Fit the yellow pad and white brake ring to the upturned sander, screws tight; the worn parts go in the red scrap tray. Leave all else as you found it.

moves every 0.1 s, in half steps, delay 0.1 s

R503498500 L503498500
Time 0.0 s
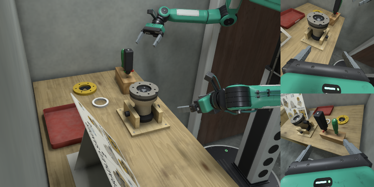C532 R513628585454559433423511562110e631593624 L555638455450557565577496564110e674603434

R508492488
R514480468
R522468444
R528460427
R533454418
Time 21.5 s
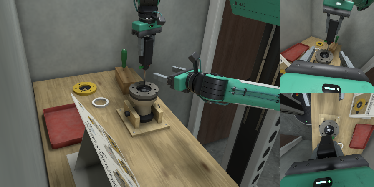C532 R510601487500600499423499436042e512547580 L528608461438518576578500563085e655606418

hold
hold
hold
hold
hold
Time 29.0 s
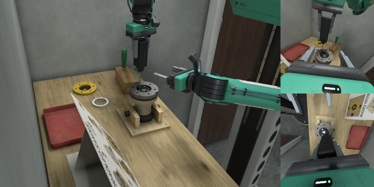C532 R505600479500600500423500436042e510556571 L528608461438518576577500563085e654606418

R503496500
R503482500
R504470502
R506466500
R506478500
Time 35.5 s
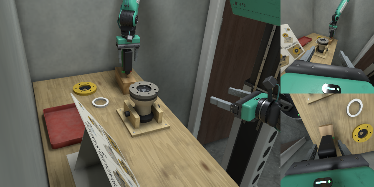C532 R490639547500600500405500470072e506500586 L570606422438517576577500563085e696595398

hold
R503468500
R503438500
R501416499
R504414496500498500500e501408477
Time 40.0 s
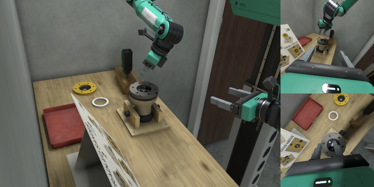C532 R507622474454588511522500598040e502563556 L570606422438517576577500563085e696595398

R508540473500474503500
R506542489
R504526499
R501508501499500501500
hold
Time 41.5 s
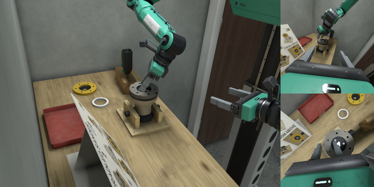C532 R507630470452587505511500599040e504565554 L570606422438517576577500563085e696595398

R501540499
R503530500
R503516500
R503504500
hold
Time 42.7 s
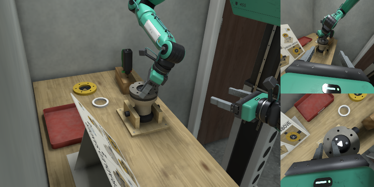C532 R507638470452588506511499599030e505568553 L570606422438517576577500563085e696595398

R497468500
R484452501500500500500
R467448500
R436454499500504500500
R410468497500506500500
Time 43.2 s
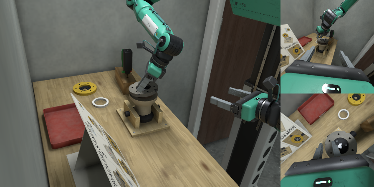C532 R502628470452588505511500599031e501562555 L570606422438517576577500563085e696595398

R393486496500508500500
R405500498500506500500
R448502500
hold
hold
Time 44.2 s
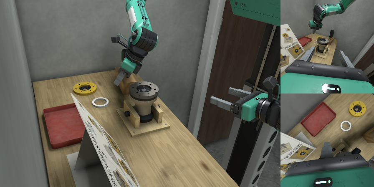C532 R482626469453588508516500599017e498557555 L570606422438517576577500563085e696595398

R571480503500496500500
R585472503500496500500
R582476503500496503500
R573488503501496501500
R558512501500496500500
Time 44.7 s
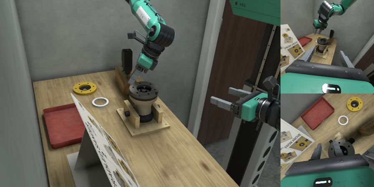C532 R500622470452587506512500599040e501561555 L570606422438517576577500563085e696595398

R538530500
R520540504
R510538502
R503524500
hold
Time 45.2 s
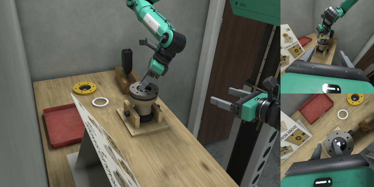C532 R507629470452588505511500599040e503565554 L570606422438517576577500563085e696595398

hold
R501498501
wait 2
R501518501
R503536503500502500500
R503538503500504500500
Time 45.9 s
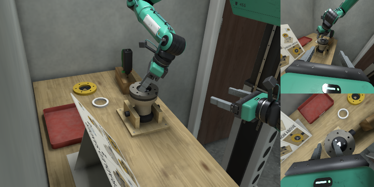C532 R507633470452588505511500599040e504567554 L570606422438517576577500563085e696595398

R503530500
R503516500
hold
R501498501
R503498500500500500460
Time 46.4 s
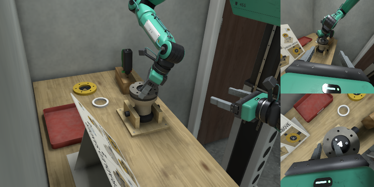C532 R507638470452588506513500599040e506568553 L570606422438517576577500563085e696595398

hold
hold
R500500503
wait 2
R500498503
R500494503
R500490503
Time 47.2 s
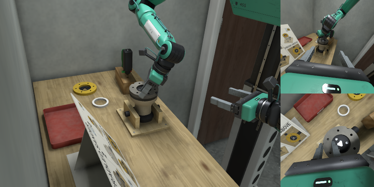C532 R507638470453588506513500599030e506568553 L570606422438517576577500563085e696595398

R500488503
R500488503
R500486503
R500484500
R501498501500500500500
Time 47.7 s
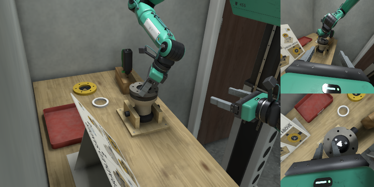C532 R507636470453588506513500599030e505567553 L570606422438517576577500563085e696595398

hold
hold
R501498501501500501500
hold
hold
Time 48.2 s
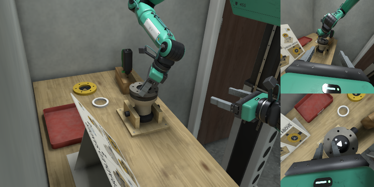C532 R507636470453588506513500599030e505568553 L570606422438517576577500563085e696595398

hold
R501500501503500500500
R501500501506498500500
R500502500507498499500
R500502500509500497500
R500502500510500499500
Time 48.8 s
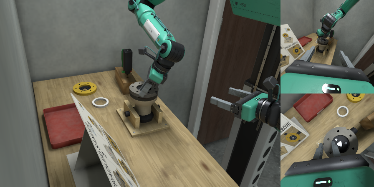C532 R507637470454588510513496599030e505569551 L570606422438517576577500563085e696595398

R503502500510498499500
hold
R501498501
R501498501
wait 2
R501498501
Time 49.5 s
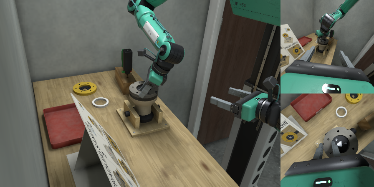C532 R507637470454588513512491599030e505570549 L570606422438517576577500563085e696595398

R501496501
R501494501
R501492501
R501490501
R501490501
R503488500
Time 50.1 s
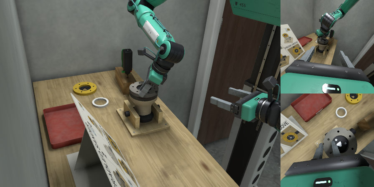C532 R507636470454588513512491599030e504569550 L570606422438517576577500563085e696595398

R503486500
R503498500
hold
hold
hold
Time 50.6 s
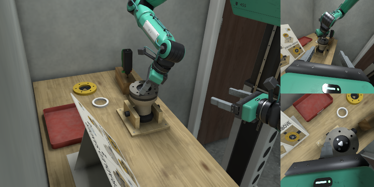C532 R507635469454588513512491599000e504569550 L570606422438517576577500563085e696595398

hold
hold
R501478501
R500456508501504499540
R493444537499514496540
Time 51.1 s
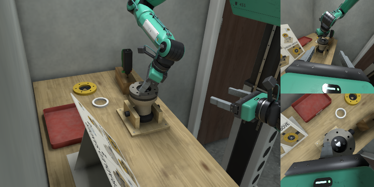C532 R507631471455588514513491599008e504568551 L570606422438517576577500563085e696595398

R488446566496526490540
R484452589493536487540
R482458598492544483524
R481462603489548483500
R481464603489548483500
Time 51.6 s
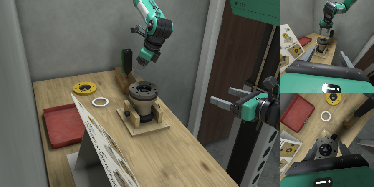C532 R502620492471594520543494590072e503547571 L570606422438517576577500563085e696595398

R482468601488548484500
R482470601486548485500
R481472603485548487500
R479474601485548490500
R479476601483548491500
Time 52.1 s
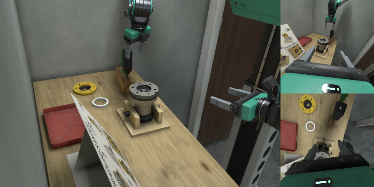C532 R497613516490598516573496568072e505513585 L570606422438517576577500563085e696595398

R478478600482548492500
R477482598482546492500
R477488593482542495500e530410494
R480502576487530498500e521452499
R487516553493516501500
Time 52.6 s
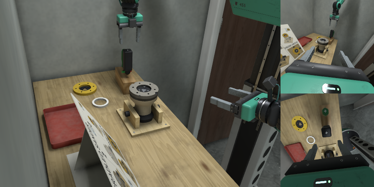C532 R490610543500600501594500533072e513476586 L570606422438517576577500563085e696595398

R496530528497506500500
R502536511
R504526502
hold
hold
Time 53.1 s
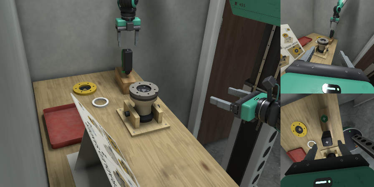C532 R489617547500600500595500530072e512480587 L570606422438517576577500563085e696595398

hold
hold
R503516497501500501500
R503536497
R504552499503498500500
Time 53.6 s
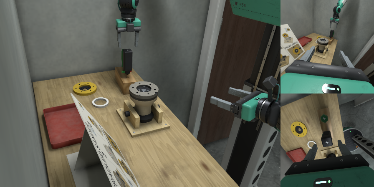C532 R490621547500600501595500530072e511484587 L570606422438517576577500563085e696595398

R504558499
R504560499
R504558499
R504550499
R503538500
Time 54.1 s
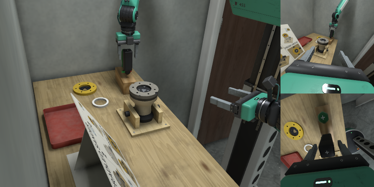C532 R490636546500600501595499531072e508499587 L570606422438517576577500563085e696595398

R501520501
R503506500
hold
R504496499499500501460
R503496500499500501460
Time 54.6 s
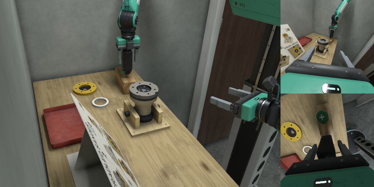C532 R490639546500600501595500531066e507502587 L570606422438517576577500563085e696595398

R503498500500500500460
R503498500500500500460
R503498500501500501490
R503498500501500501490
R501498501500500500490
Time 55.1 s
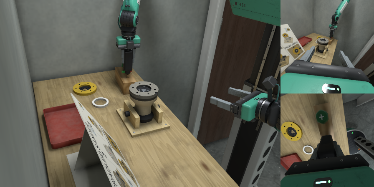C532 R490639546499600501595500531042e507502587 L570606422438517576577500563085e696595398

hold
hold
hold
hold
R503474500
R503450497
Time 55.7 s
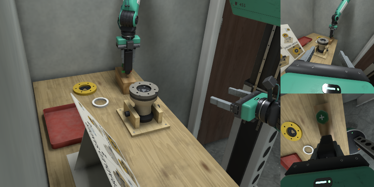C532 R490639546500600501595500531042e508500587 L570606422438517576577500563085e696595398

R503432497
R503426497
R502424496
R496428487
R487432466
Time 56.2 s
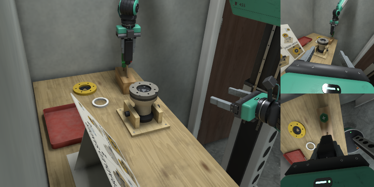C532 R490621546499600501595500531042e511484587 L570606422438517576577500563085e696595398

R478436441500498500500
R477440420500496500500
R482444407500496500500
R495450401500496500500
R508454397500496500500
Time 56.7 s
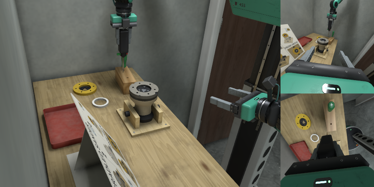C532 R484606528500600502594500533042e510486587 L570606422438517576577500563085e696595398

R523456399497496500500
R533460401497496500500
R546464403499494501500
R556466404500494500500
R564470410
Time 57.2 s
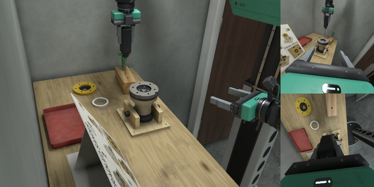C532 R492596502499600501593500537042e505507585 L570606422438517576577500563085e696595398

R570476416499496499500e475618461
R576482421499496499500e474618448
R576488426500494500500e474616440
R567500443
R552512459
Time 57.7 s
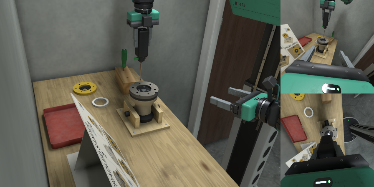C532 R509592482500600501591500541042e499536572 L570606422438517576577500563085e696595398

R532524478
R517530492
R506520500
R504506502
hold
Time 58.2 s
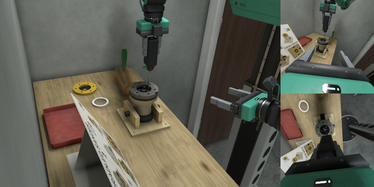C532 R514598478500600501591500541042e499543569 L570606422438517576577500563085e696595398

hold
hold
hold
R501500499
R499508499
R500514497
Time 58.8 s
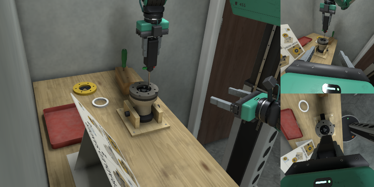C532 R514598477500600501591500541042e499544569 L570606422438517576577500563085e696595398

R501512499
R503512500
hold
hold
hold
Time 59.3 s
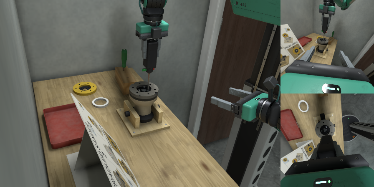C532 R514600477500600501592500539042e500545568 L570606422438517576577500563085e696594398

R501510501
hold
hold
hold
R504508502499498501500
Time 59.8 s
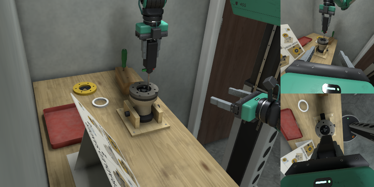C532 R514600477500600501592499539042e500545568 L570606422438517576577500563085e696595398

hold
hold
hold
R501510501
hold
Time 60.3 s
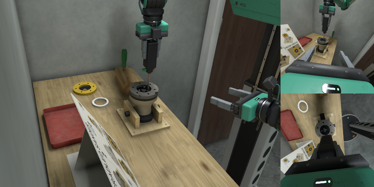C532 R514600477500600501593500538043e500545569 L570606422438517576577500563085e696595398

hold
hold
R503510503500490500490
R503510503500490500490
R503510503500490500490
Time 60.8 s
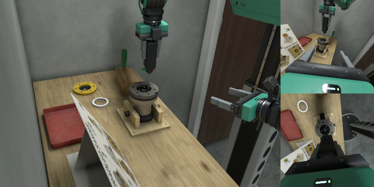C532 R514600477500600500593500538045e500544569 L570606422438517576577500563085e696595398

hold
hold
hold
hold
hold
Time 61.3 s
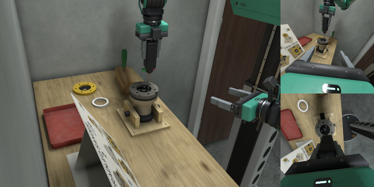C532 R514600477500600500593500538045e500544569 L570606422438517576577500563085e696595398

hold
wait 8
R500490503
R494474503
R476466506
R457462507500492503500
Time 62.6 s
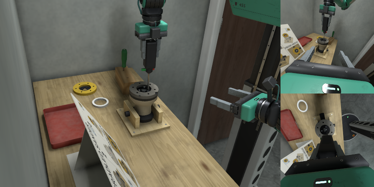C532 R512600478503600500592497539045e500542570 L570606422438517576577500563085e696595398

R454470507
R472500505
R487508504
hold
hold
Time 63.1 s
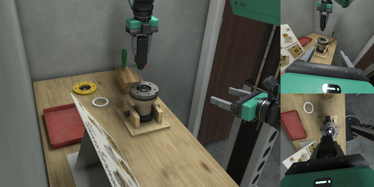C532 R505597479500600500591500541045e499538572 L570606422438517576577500563085e696595398

hold
hold
hold
R504496499
hold
R504496499
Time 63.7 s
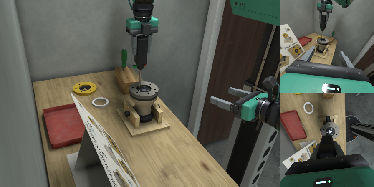C532 R505597479500600500591500541045e499538572 L570606422438517576577500563085e696595398

hold
hold
R504502499
R503508497
R503512497
R504512499
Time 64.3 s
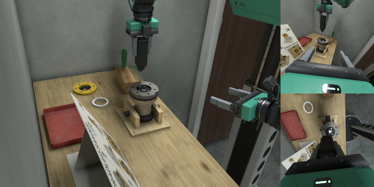C532 R505599478500600500591500541045e499539571 L570606422438517576577500563085e696595398

R504512499
R504514499
R503512500
hold
hold
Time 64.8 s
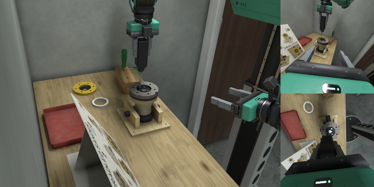C532 R505599478500600500591500541045e499540571 L570606422438517576577500563085e695595398

R503510503
hold
hold
hold
R503510500
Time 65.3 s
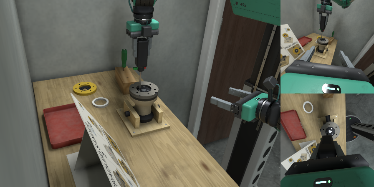C532 R505599478500600500591500541045e499540571 L570606422438517576577500563085e696595398

hold
hold
hold
hold
hold
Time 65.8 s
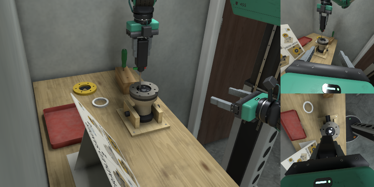C532 R505599478500600500591500541045e499540571 L570606422438517576577500563085e696595398

hold
hold
hold
hold
hold
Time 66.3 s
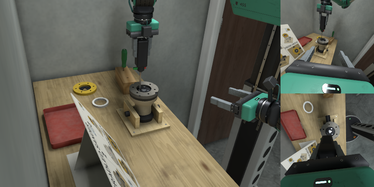C532 R505599478500600500591500541045e499540571 L570606422438517576577500563085e696595398

hold
hold
hold
hold
hold
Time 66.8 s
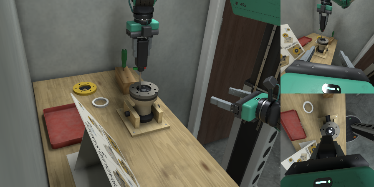C532 R505599478500600500591500541045e499540571 L570606422438517576577500563085e696595398

hold
hold
hold
hold
hold
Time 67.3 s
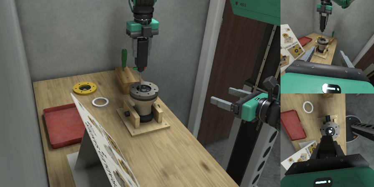C532 R505599478500600500591500541045e499540571 L570606422438517576577500563085e696595398

hold
hold
hold
hold
hold
